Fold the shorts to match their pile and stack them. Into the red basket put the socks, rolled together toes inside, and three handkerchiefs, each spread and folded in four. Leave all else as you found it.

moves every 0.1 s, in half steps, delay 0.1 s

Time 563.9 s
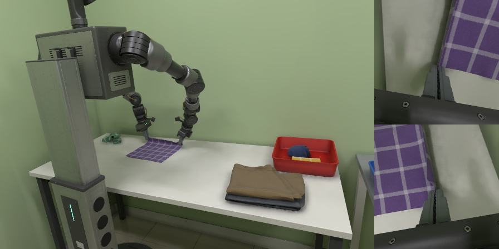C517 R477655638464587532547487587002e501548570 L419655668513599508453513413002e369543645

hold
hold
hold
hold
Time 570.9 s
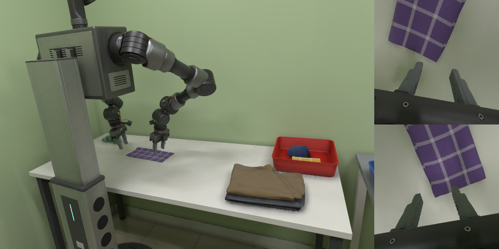C517 R449642588484596524566493574061e515546558 L392642614514598511475514404060e343548649

R508494522485536497500 L510492497490468498500
R509494524485536497500 L510494499489466499500
R509494524483536496500 L510494499489466499500
R509494524485536494500 L510494499489468499500e500496503
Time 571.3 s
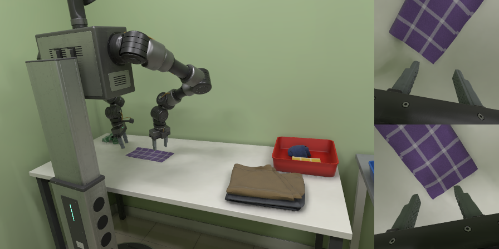C517 R450641593491598517583498556061e510545564 L394641613513599507497508400061e343549649

R506492523486536496500 L512494498489468496500e500496503
R506492523486536496500 L513494500490466498500e498498501
R505498525487536497500 L516498497493466498500e505506496
R502502527487536497500 L520502496499466498500
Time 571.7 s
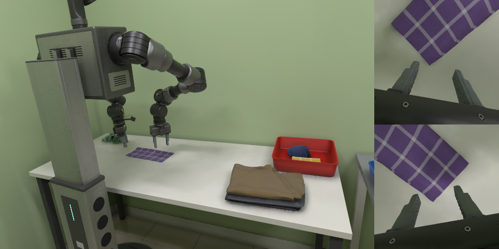C517 R452640597496599510593500537061e506544569 L396640613513599503517501401061e343548649

R502506527487536500500 L520504496502466499500
R499504530489536499500 L522504495502464499500
R499506530489536499500 L522504495500464497500
R498504528489536499500 L522504495500464497500
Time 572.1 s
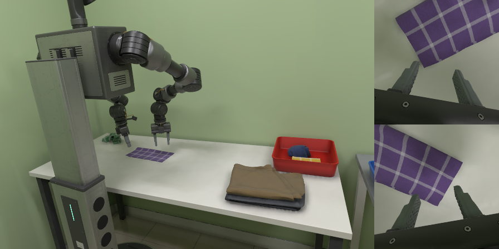C517 R452640602498600502599502513061e501545573 L400640612513599506540500408061e346551647

R498504528489536499500 L519504497502466499500
R498504528489536499500 L520506496502466499500
R499506530490536501500 L522506495502464499500
R497506531490536501500 L523506494502464499500
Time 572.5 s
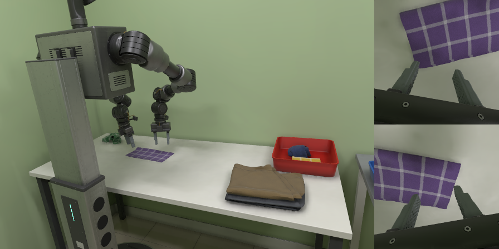C517 R452641608498600494599501488061e494546577 L404641612513599510561500421061e351554644

R480514535493534501500 L535514486502468499500e544516478
R461524538494532500500 L547524479502470499500
R450530537497530500500 L556530474502472499500
R448534538498528501500 L559534474500472500500
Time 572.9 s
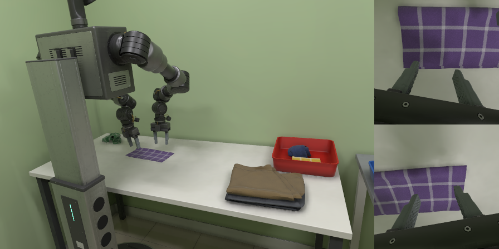C517 R447645616495599489593500462061e481548582 L412645609511599513579500439061e362559637

R444546539500518500500 L559546471500476500500
R445556533 L556554471500480500500e538542439
R458542522502502499500 L536540478500488500500e518536453
hold
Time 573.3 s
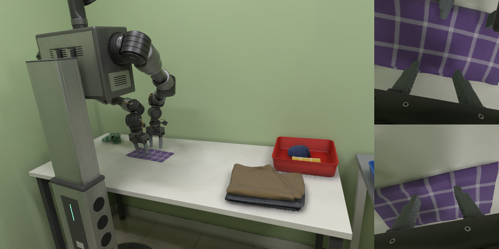C517 R437653622494599488588500453061e464551585 L423653604508599515587500451061e369565629

L500502500
hold
hold
hold
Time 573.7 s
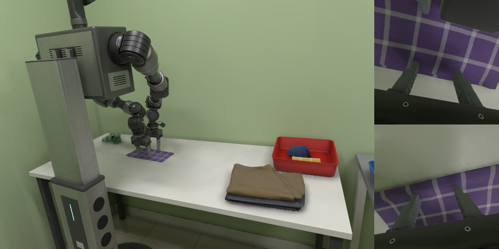C517 R435655623494599489588500452061e459552585 L424655603508599515588500453061e370567626

R500514500 L500514500e491512492
R500526500 L500524500e484522484
R499522498 L499522498e486520486
R500508500 L500508500
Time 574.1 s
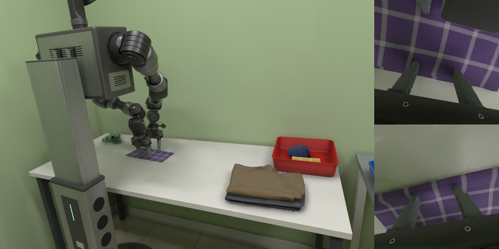C517 R435658623494599489588500452061e456553584 L424658603508599515588500453061e368569625

hold
hold
hold
hold
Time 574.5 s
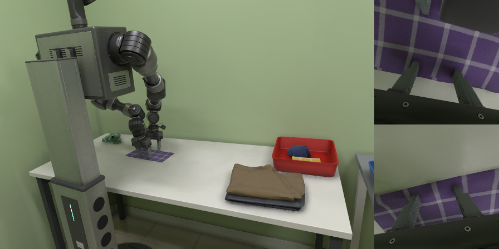C517 R435659623494599489588500452061e455554584 L424658603508599515588500453061e368570624

hold
R501502502
hold
hold
hold
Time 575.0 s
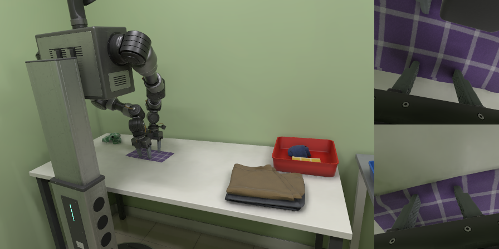C517 R435659623494599489588500452061e454554584 L424658603508599515588500453061e368570624

R500502500500500500490 L500504500500500500490
R500502500500500500490 L500504500500500500490
R500502500500500500490 L500502500500500500490
R500502500500500500490 L498502501500500500490
R500502500500500500490 L498504501500500500490
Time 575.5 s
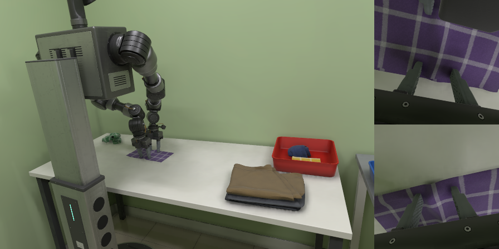C517 R435659623494599489588500452051e454554584 L425658603508599515588500453051e368570624

R500502500500500500490 L499504498500500500490
R500502500500500500490
hold
R500502500498500501504 L498504501
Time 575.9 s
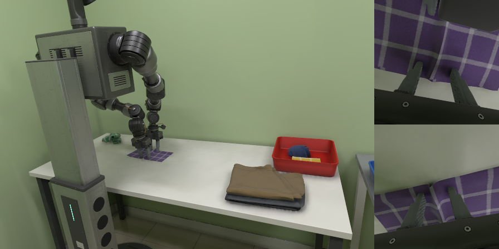C517 R435659623495599490588500452041e454553584 L425658603508598515588500453041e368570624

L498502501500500500504
hold
hold
hold
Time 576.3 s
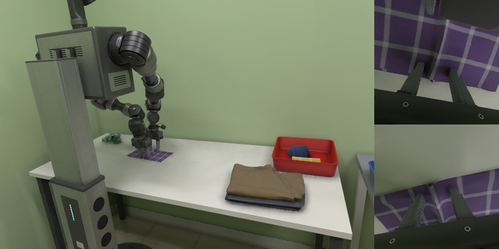C517 R435659623494599489588500452045e453553584 L424658603508598515588500453045e367570624

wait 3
R502502499500500500490 L500504500500500500490
R502502499500500500490 L500504500500500500490
R502502499500500500490 L499502498500500500490
R500502500500500500490 L499504498500500500490
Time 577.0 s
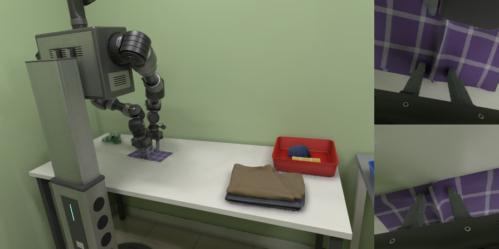C517 R435659623494599489588500452035e453553584 L425658603508598515588500453035e368570624

hold
hold
hold
hold
R502502499500500500490 L498504501500500500490
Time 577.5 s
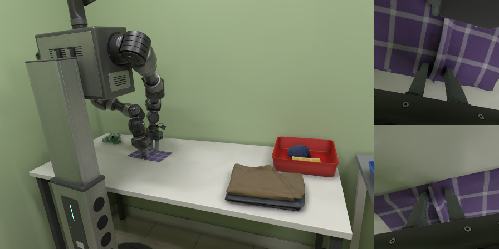C517 R435659623494599489588500452030e453553584 L425658603508598516588500453030e367570624

R502502499500500500490 L498504501500500500490
R502502499500500500494 L498504501500500500493
hold
hold
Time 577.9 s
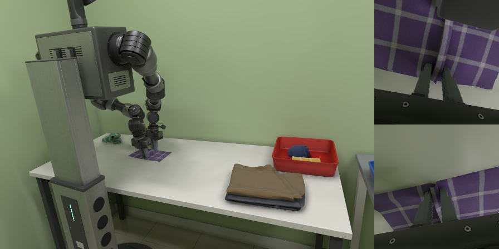C517 R435659623494599489588500452014e454553584 L424658603509598516588500453014e367570624

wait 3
R500500500500500500493 L500502500500500500493
R500500500500500500493 L500502500498500501493e495506494
R500500500500500500493 L500502500498500501494
R500500500500500500494 L499502498500500500494
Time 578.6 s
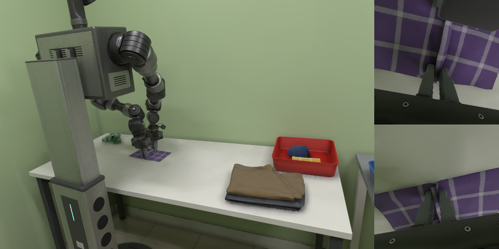C517 R435659623494599489588500452011e454553584 L425658603508598515588500453011e367570624

R500500500500500500494 L500502500502500499494
R502500499500500500495 L500502500500500500495
hold
hold
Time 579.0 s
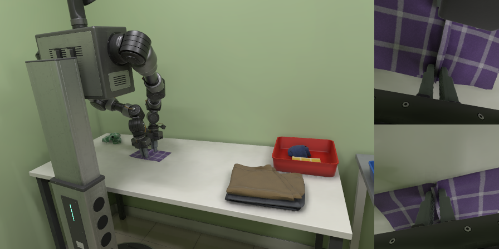C517 R435659623494599489588500453011e455553584 L424658603508598515588500453010e367571623

hold
hold
hold
R498474501 L498474501499504496500
R500446503 L500446503495510491500
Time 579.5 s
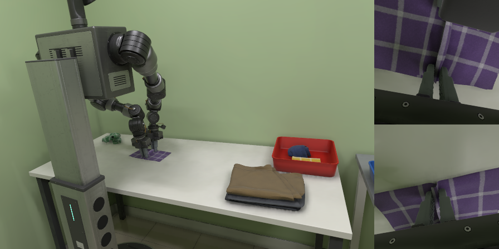C517 R435657623494599489588500452010e457553584 L424657603509599515588499452010e366571624

R503428503 L501430504494512490500
R501432502 L501434502492512491500
R500454500 L500456500495508494500e489482525
hold
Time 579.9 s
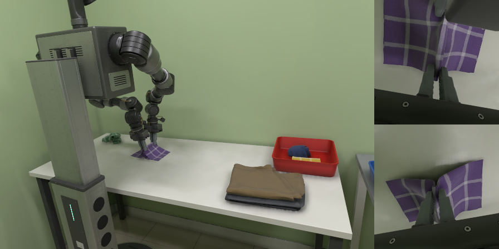C517 R436645624494599490588500453010e468548586 L424645603516598510583491446010e362567630

hold
hold
hold
L500498500
hold
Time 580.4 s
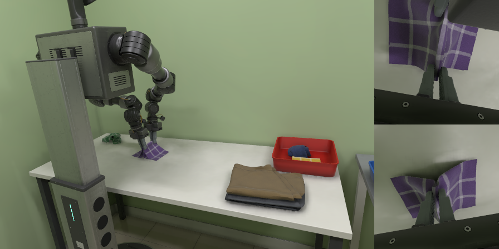C517 R436645624494599489588500452010e468547586 L424645603516598509583491445010e362567631

R499500498
hold
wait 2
L502500499502500499540
L502500499502500499540
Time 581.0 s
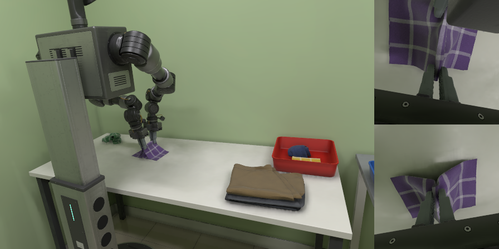C517 R435645624494599489588500453010e468548586 L424645603516598509583491445010e362567631

L500500500500500500540
L500500500498500501540
L500500500500500500533
hold
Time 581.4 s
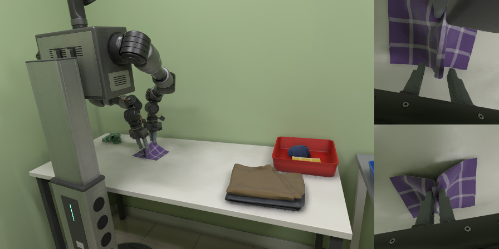C517 R435645624494599489588500453010e468548586 L424645603517598510583491445047e362567631

hold
hold
L500502500
L500520503501496504500
L500542506504490507500
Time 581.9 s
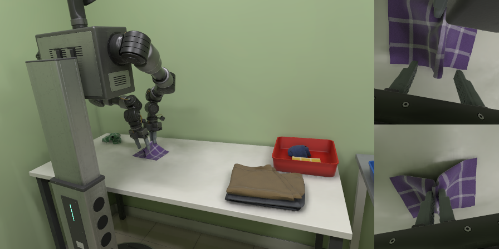C517 R435645624494599489588500453010e468548586 L425645603517598510583491445065e362567630

L501556504506488510500
L500556506506488510500
L501536504506492508500
hold
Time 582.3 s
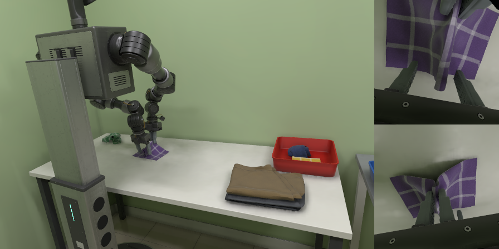C517 R435645624494599489588500453010e468548586 L425655605509599514588499452065e366570625

hold
L498500501
hold
hold
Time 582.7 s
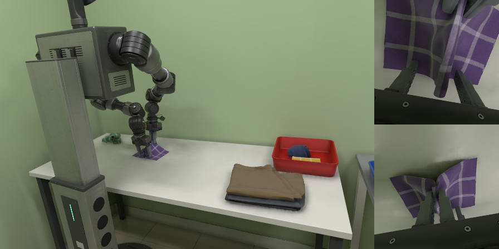C517 R435645624494599489588500453010e468548586 L425656605508598516588500453065e366570624

hold
hold
L502500499
hold
L502500499
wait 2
L500506500500500500484
L500510500
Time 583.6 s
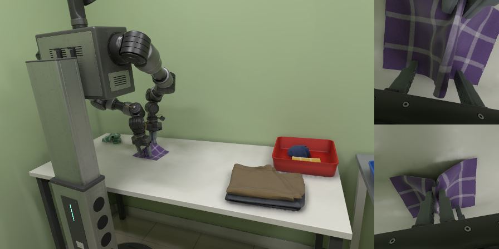C517 R435645624494599489588500453010e468548586 L425656605508598516588500453065e366570624

L500510500
hold
hold
hold
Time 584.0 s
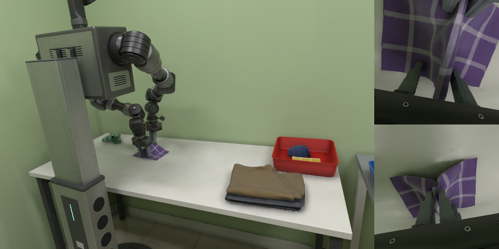C517 R435645624494599489588500453010e468548586 L425658605508598516588500453049e366571624

hold
hold
L500496500500500500490
L500492500500500500490
L500494500500500500484
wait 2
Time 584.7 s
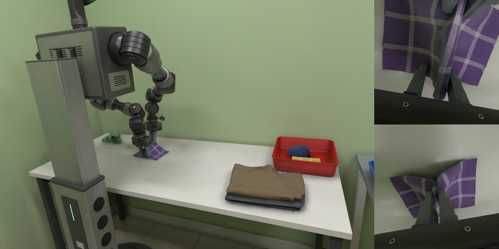C517 R435645624494599489588500453010e468548586 L425657605508598516588500453033e366571624

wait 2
L500494500500500500490
L500490500500500500490
L500492500500500500492e504494505
L500498500500500500494e504494505
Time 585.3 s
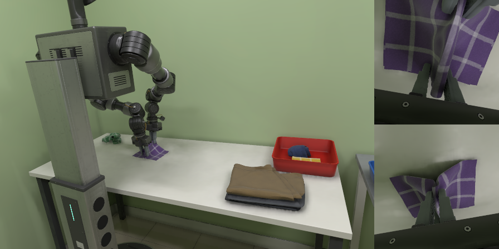C517 R435645624494599489588500453010e468548586 L425656605508598516588500453017e366570624

hold
hold
hold
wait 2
L499498498500500500491
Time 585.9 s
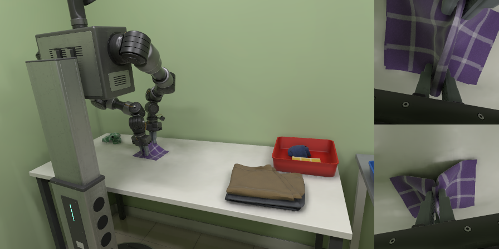C517 R435645624494599489588500453010e468547586 L425656605508598515588500453017e367570625

L499496498500500500491
L500496500500500500492
L500498500500500500494
L502500499500500500494
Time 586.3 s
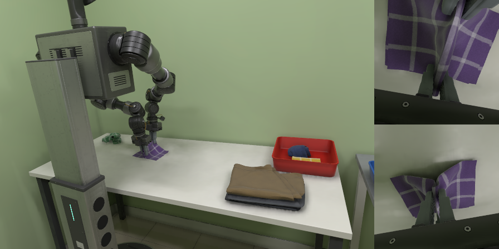C517 R435645624494599489588500453010e468547586 L425655605508598515588500453011e367570625

L502500499500500500495
hold
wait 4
R500498500 L499484498499502498500
R500496500 L499470498497504497500
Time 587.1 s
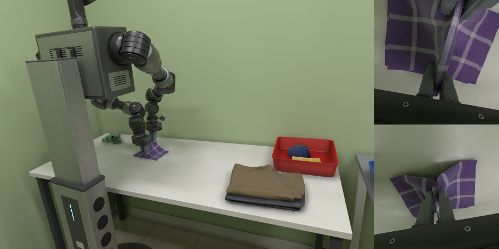C517 R435645624494599489588500453010e468547586 L425655605508598515588500453011e367570625

R500492503 L500460497496504495500
R500490503 L500462497496506495500
R500480503 L500462500496510495500
R501470502 L501462502498512494500
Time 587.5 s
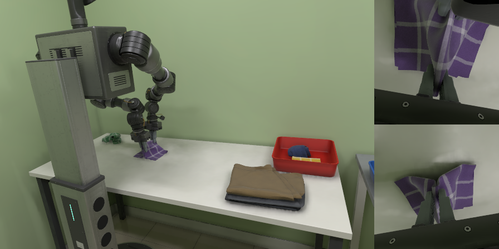C517 R435643624494599489588500453010e468547586 L425648604512598513586496450011e365568627

R503462503 L501462502498514494500
R501466502e516474510 L500464500496514495500
R501476502 L500476500497510497500
hold
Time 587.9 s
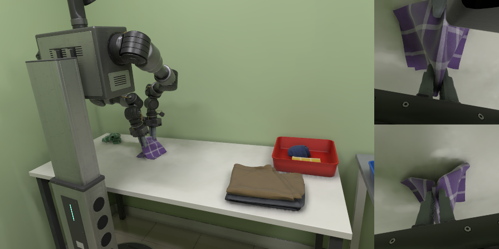C517 R435637624494599490588500452010e472543588 L425641605516598510581492443011e363566631

hold
hold
hold
hold
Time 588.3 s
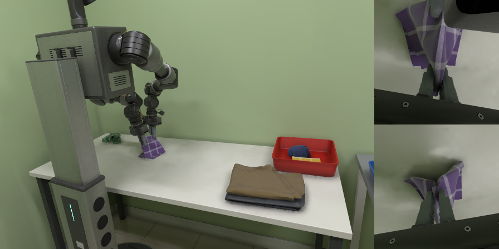C517 R436636624494599489588500452010e472542588 L425640605517598509580492441011e362565632

R501484502506500498500e517486501 L505502506511498491500
R500468503513500494500e529472504 L512506514521496485500e486506499
R501456502516500491500e533460509 L514506517529494478500
R500458500514500491500e526460509 L514504517530494480500e476514494
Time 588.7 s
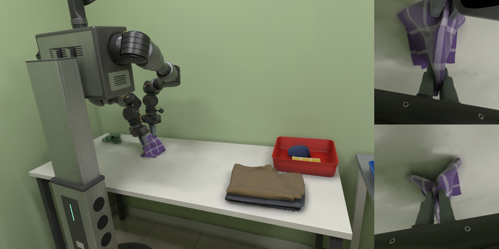C517 R435632625497600495588500453010e475540588 L427641606523596518581492442011e361566631

R502474499e514474507 L506502510520496486500e479514494
R500490500503500497500
R500498500500500500500
hold
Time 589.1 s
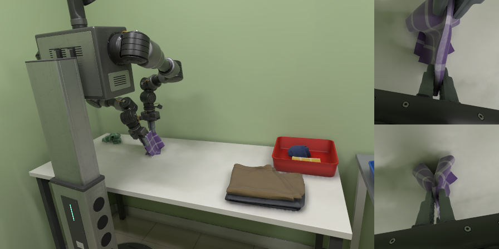C517 R436627625500600500588500453010e479534590 L428641608530591529581492442011e358568631

R500500500
hold
L500500500
hold
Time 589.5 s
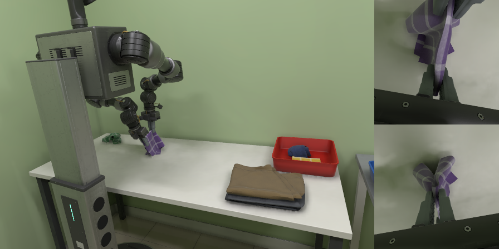C517 R436627625500600500588500453010e478534590 L428641608530591529581492442011e358568631

hold
hold
L500500500500500500519
hold
hold
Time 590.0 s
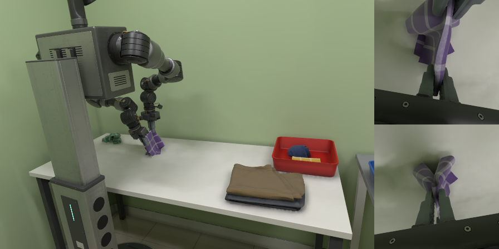C517 R436627625500600500588500453010e478534590 L428641608530591529581492442018e358568631

hold
R500496500502500499500 L501502502502498499500
R500488500507500496500 L502510506509496495500
R498482501509500495500 L503514510512494493500
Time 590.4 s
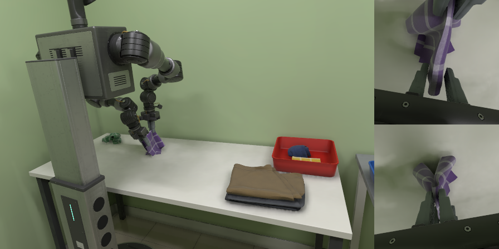C517 R436627625500600501588500453010e479534590 L428642608530591530582491443030e358568631

R500486500507500496500 L501510507509496495500
hold
hold
hold
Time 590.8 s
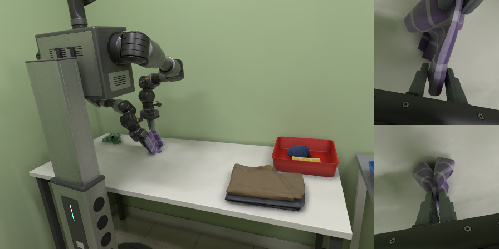C517 R436625625502600505588500453010e480533590 L428643610532588535583492445030e358567632

hold
hold
hold
hold
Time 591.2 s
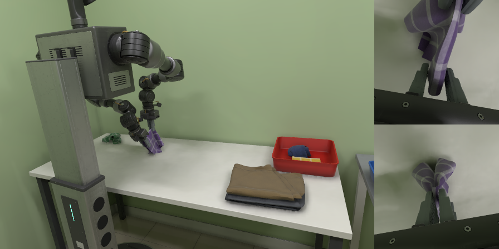C517 R436625625502600505588500453010e480533590 L428643610532588535583492445030e358567632

hold
hold
R503500503512500493500 L505502503510498494506
R504498505525500487500 L508504506522498486500
R505496506534500482500 L508504509528498484500
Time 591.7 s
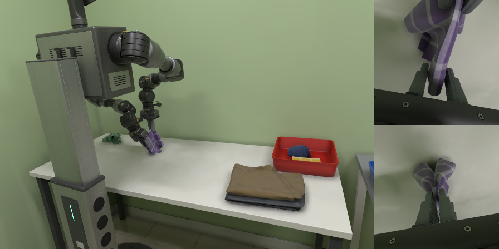C517 R436625625504600507588500453010e480533590 L429643610533587537583492445032e359566632

R505494506534500482500 L506502510528498484500
R504494507531500484500 L505504509522498486500
R502496506528500484500 L504504507517500489500
R504498507527500485500 L502506509514500491500
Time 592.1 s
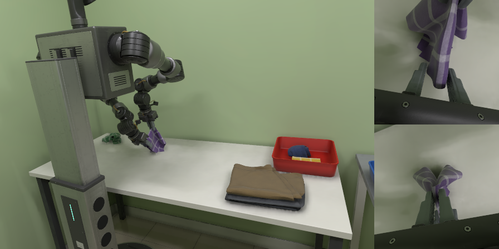C517 R437624627515595529588500453010e480534590 L430644612541575552583494445036e370559633

R502498506527500485500 L504504507514500491500
R504496505527500485500 L502504506512500493500
R502496506526500484500 L504502505512500493500
R501496504517500489500 L503502503
